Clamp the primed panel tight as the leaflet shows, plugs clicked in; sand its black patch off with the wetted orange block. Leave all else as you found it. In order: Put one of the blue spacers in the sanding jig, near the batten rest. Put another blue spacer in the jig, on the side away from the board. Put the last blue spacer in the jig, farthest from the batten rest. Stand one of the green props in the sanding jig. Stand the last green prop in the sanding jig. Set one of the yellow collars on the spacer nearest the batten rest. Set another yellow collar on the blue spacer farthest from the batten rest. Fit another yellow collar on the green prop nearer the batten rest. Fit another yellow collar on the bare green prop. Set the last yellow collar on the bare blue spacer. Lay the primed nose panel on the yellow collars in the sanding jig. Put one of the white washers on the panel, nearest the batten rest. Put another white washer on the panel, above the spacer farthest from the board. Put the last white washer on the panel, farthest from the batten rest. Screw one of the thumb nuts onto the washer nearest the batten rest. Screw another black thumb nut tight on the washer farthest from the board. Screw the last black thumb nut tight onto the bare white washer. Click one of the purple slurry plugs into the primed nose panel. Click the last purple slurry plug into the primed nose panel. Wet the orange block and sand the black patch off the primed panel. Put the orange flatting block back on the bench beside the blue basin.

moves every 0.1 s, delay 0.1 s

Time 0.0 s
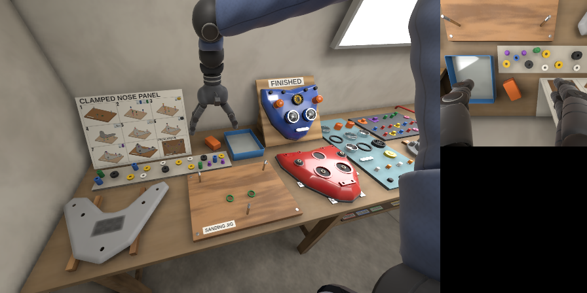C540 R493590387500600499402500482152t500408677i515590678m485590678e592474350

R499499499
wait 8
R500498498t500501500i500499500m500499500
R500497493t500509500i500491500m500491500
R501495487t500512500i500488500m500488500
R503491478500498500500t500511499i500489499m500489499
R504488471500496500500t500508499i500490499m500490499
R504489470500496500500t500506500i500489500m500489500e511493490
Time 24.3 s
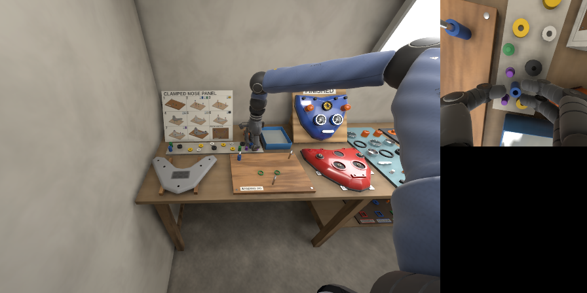C540 R543644423500600500483500599024t500475659i515522660m485522660e625524360

hold
hold
hold
Rt500507500i500495500m500495500
hold
Rt500506500m500495500
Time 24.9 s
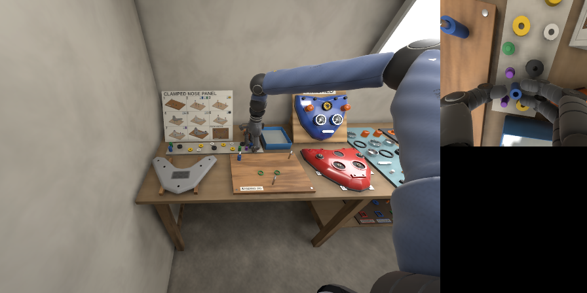C540 R544646423500600500483500599018t500479659i515520660m485520660e625525360

Rt500504500i500495500m500495500
Ri500495500m500495500
Rt500503500i500495500m500495500
Rt500499499i500500499m500500499
Rt500501498i500500499m500499499
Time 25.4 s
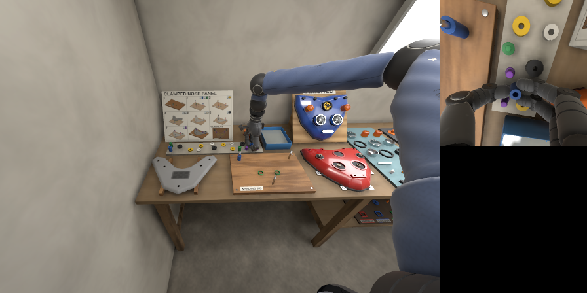C540 R544646423500600500483500599008t500483660i515514660m485514661e625525360

R499498499t500502498i500499499
R499496499t500503498m500498499
R499492499
R499487498t500502499i500498499m500497499
R500484492500499500500
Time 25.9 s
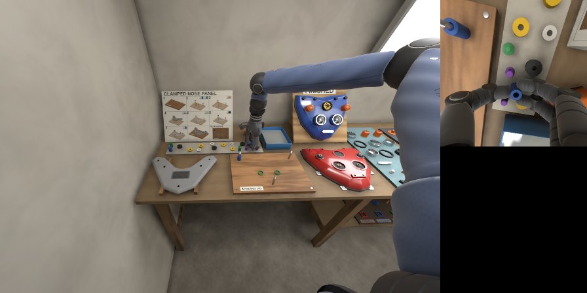C540 R543644423500600500483500599008t500484658i515515660m485514660e625525360

R503481482500498500500
R506479469500496500500e519491485
R508478458500492500500e525490480
R510479451500488500500e528491477
R510480450499485500500e528493477
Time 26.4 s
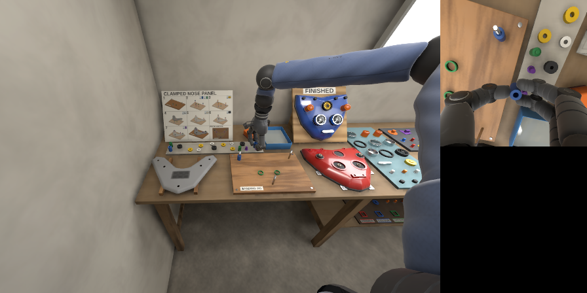C540 R547634408500600501474499597008t500484658i515514659m485514660e633520353

R510481449499484500500e527494476
R510481449499483500500
R510481449499482500500
R510481449499483499500e523496476
R509482451498485499500e522496477
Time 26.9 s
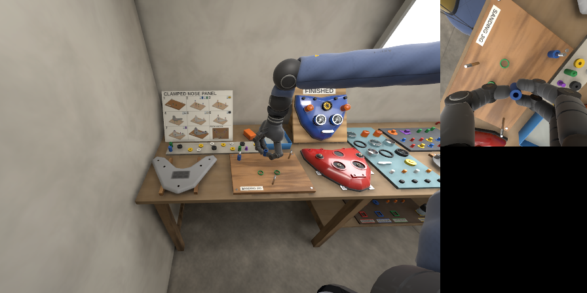C540 R552625384499600501449498586008t500484658i515514659m485514660e649516340

R509483454498487499500e520498478
R507486461498490500500e517496479
R506489468499493500500e511490481
R504493476499496499500e507488486
R502497483e506490489
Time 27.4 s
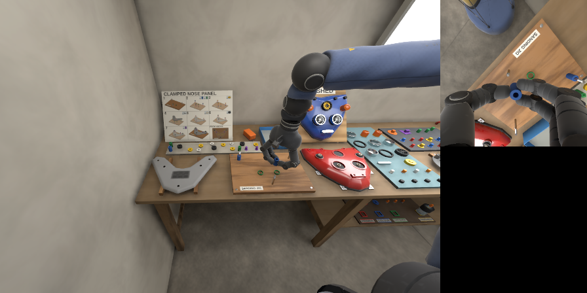C540 R558617362499600501431499572008t500484658i515514659m485514660e658512328

R501499490e504495493
R500499496499500500500e503500496
R499499498
hold
hold
hold
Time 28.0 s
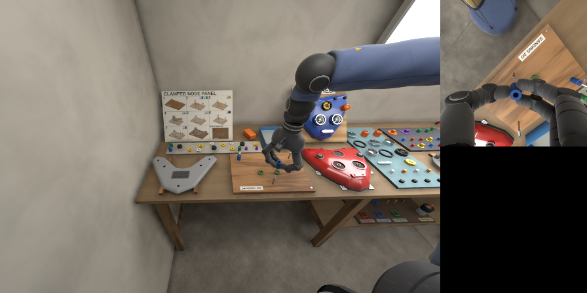C540 R559617358500600500430500572008t500484658i515514659m485514660e658508326

R499503499
R499508499
R499514499
R499518499
R499518498
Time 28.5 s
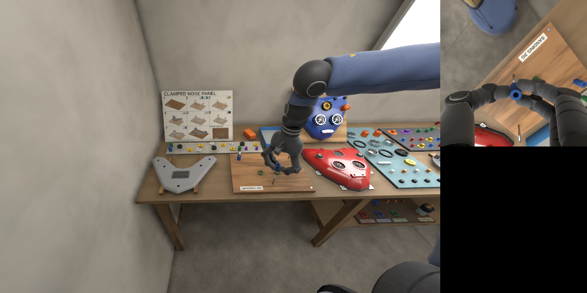C540 R558621358500600500430500572008t500484658i515514659m485514660e658510327

R500514498e502508502
R499509498
R499505499
R499502499
hold
